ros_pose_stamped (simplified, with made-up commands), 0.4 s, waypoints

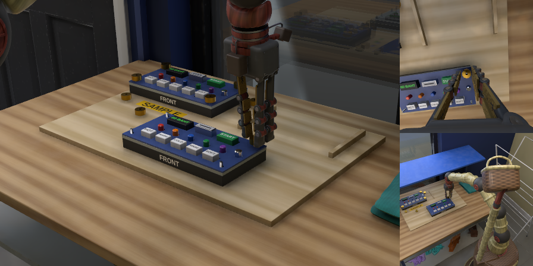R 673 267 79, 7 2 -100, 15 -99 -1, 30. Base. Camera -6 -603 589, 49 76 -42, 83 -55 -3
pose: {position: {x: 0.6735, y: 0.2669, z: 0.0787}, orientation: {x: -0.996, y: -0.077, z: -0.037, w: 0.006}}
gripper: {position: 0.0298}
base: {forward: 0.0000, left: 0.0000, turn_left: 0.000}

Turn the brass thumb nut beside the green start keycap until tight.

pose: {position: {x: 0.6737, y: 0.2666, z: 0.0786}, orientation: {x: -0.996, y: -0.077, z: -0.037, w: 0.007}}
gripper: {position: 0.0158}
base: {forward: 0.0001, left: 0.0001, turn_left: 0.000}
